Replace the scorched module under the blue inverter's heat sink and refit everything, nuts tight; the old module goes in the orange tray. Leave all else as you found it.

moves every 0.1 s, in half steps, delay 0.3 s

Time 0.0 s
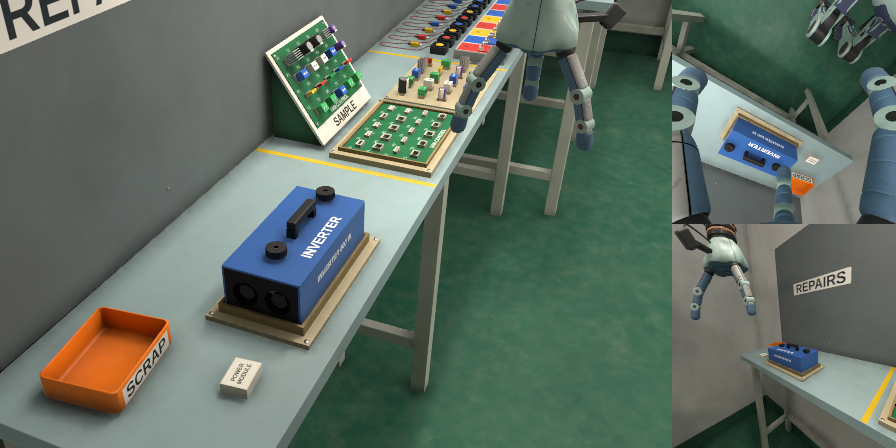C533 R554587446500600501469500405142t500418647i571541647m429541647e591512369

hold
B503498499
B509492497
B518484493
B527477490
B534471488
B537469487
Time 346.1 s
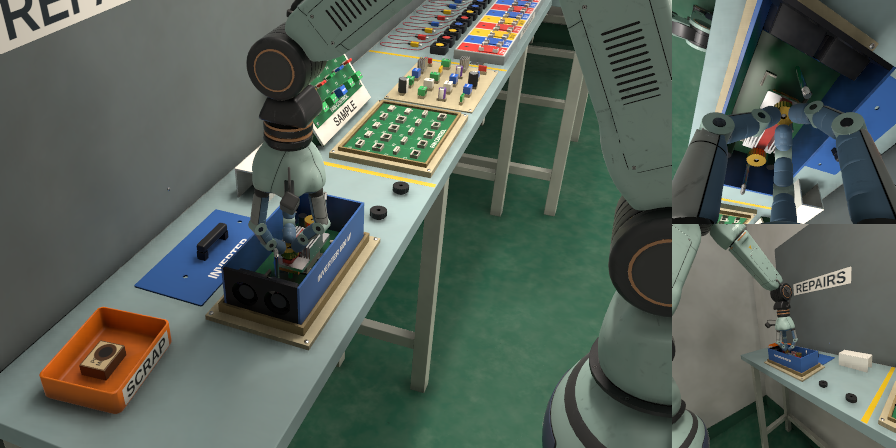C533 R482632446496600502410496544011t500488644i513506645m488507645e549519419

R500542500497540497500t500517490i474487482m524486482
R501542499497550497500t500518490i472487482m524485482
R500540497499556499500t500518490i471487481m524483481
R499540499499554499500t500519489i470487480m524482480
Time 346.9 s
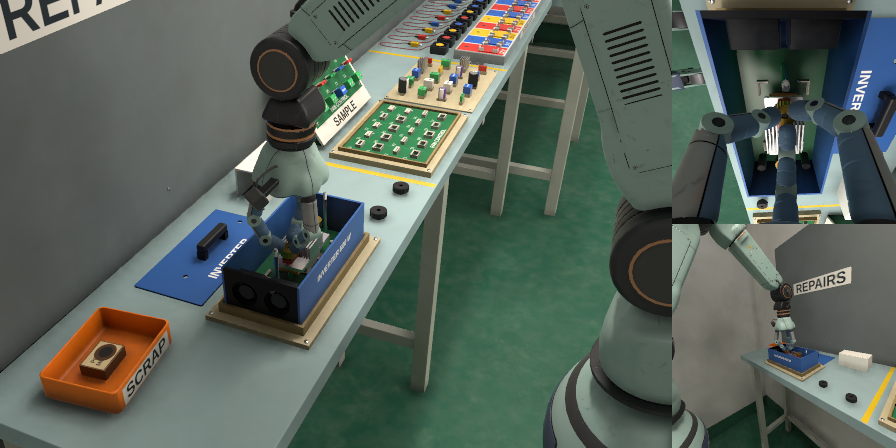C533 R483633446496600501439496579011t500488644i515504645m491509645e549519419

hold
R500502500m527484479
R501500499t500514492i478490486m520488486
R501492499t500501498i493499496m505496496
R501484499501498499500t500492502i504505501m493503501
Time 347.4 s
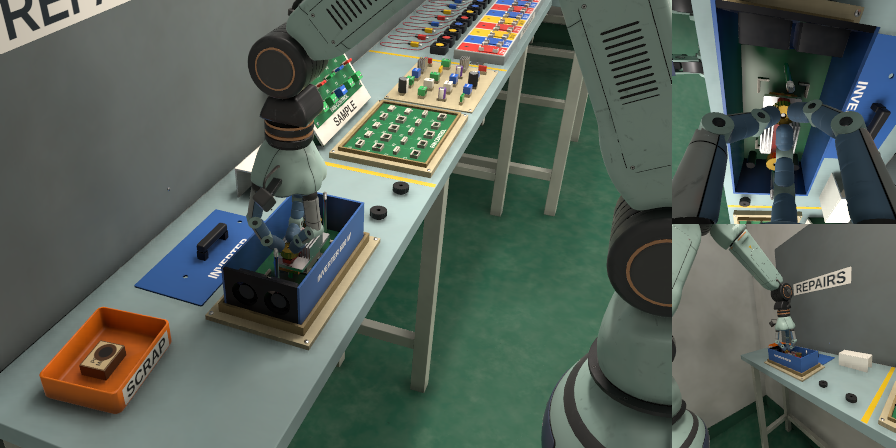C533 R482632446496600501430496571011t500487644i513505645m489507645e550519419

R500474503501488499500t500490502i506507501m491504501
R503474508500472500500i510507503m489506503
R507480517501444499500t500496501m495503502
R510488525501420496500i502501501
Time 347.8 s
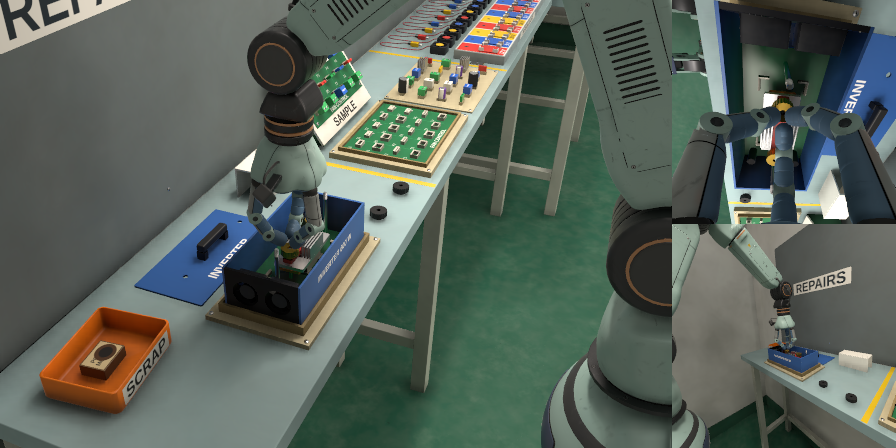C533 R482630446496600502429496570011t500485645i511506644m489506644e551519418

R511496529501408496500
R513500531500402497500
R513500531501400499500
R513500531501402499500
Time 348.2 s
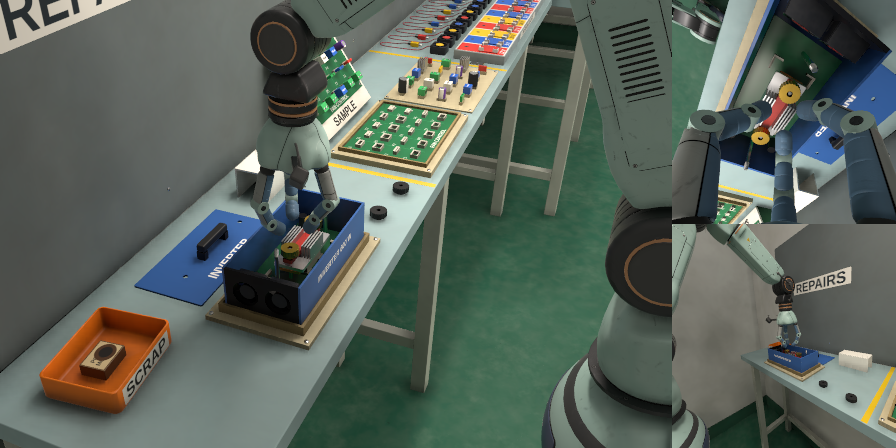C533 R484626450497600501405497530028t500478646i519511646m481511647e553518418

R511500529500402497500
R511502529500400497500
R511506529501404499500
R511510526501414499500
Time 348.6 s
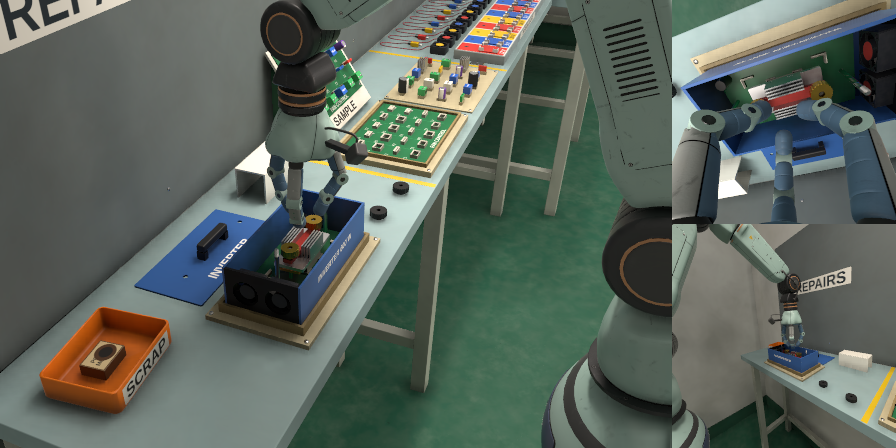C533 R487626457498600500409499458028t500478646i519511647m481511647e552518420

R508518518501438499500
R505524510500466500500
R503526503502486504500
R503522500503496506500t500506500i494497500m505497500
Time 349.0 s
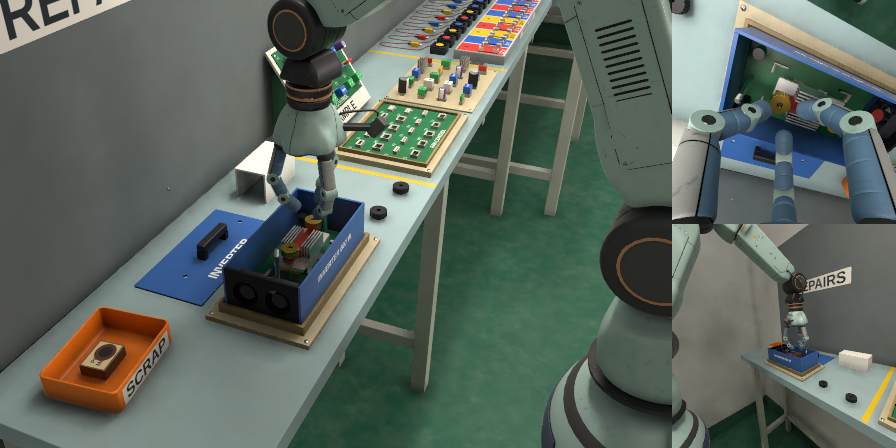C533 R489628463500600500455500411028t500478646i519511647m481511647e551519422

R500512500503500506500t500504500i497498499m503498499
Rt500509496i487492493m513492493
R500500500t500513494i483490490m517490490
Rt500508497i489494495m510495496
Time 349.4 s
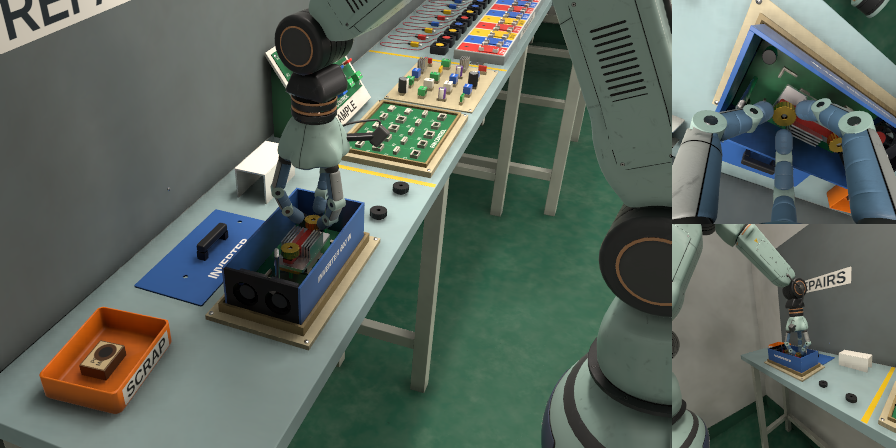C533 R490633463497600501465500406023t500481646i517510647m483510647e550520423

Rt500501500i494497498m506497498
Rt500501499i493497497m507497497
Rt500502499i492496496m508496496
Rt500503499i491495496m509496496
Rt500504498i490495495m510495495
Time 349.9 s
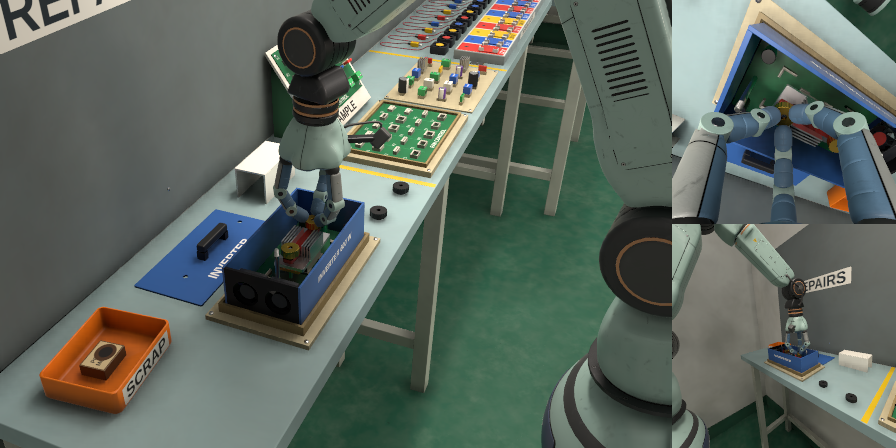C533 R490632463496600502464500407011t500488644i513507645m487506645e551520423

Rt500505498i489494494m511495494
Rt500506497i488494493m512494493
Rt500507497i487493493m513493493
R499504501t500507496i486493492m514493492
R499510501t500508496i485492491m515492491
R499518501t500509495i484491490m516492490
R499524501t500510495i483491490m517491490
R499530501t500511494i482490489m518491489
R499536501i481490488m519490488
R499542501499502499500t500512493i480489487m520490487
R499542501497512497500t500513493i479489487m521489487
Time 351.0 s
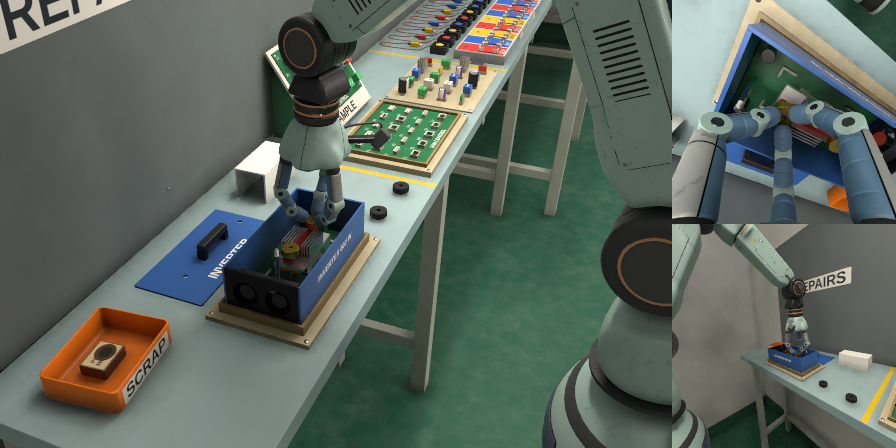C533 R490633463496600502464500407011t500488644i513507644m487506645e550520423

R499542501497526497500t500514493i478488487m522488486
R500540500497540497500i476488486
R500540500497548497500t500515492i475488485m522486485
R503540500496550499500t500516492i473488484m522485484
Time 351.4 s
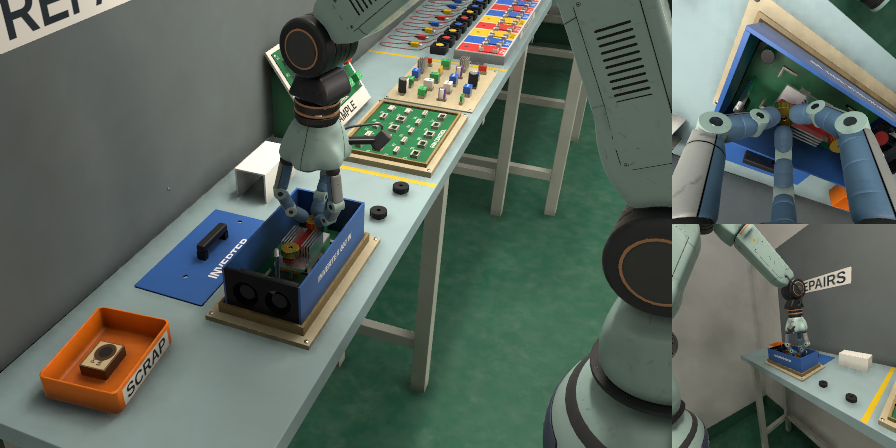C533 R490633463495600502461500408012t500488643i514507644m488507644e550520423

R503540500497550500500t500516491i471489483m522484483
R501540499497538500500t500517491i470489482m522483482
R503540497499526499500
R496502502500500500500
